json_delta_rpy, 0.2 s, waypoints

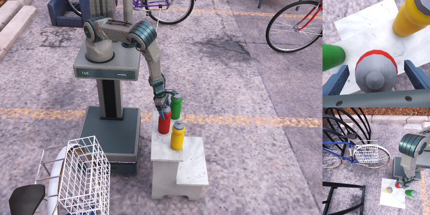R 227 386 665, 9 29 -95, 95 -30 0, 98. Camera 1394 298 1787, -73 4 -68, 0 100 6

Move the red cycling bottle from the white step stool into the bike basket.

{"arm": {"position": {"x": 0.0, "y": 2.0, "z": -8.0}, "rotation": {"roll": 0.1, "pitch": 0.0, "yaw": 0.0}}}
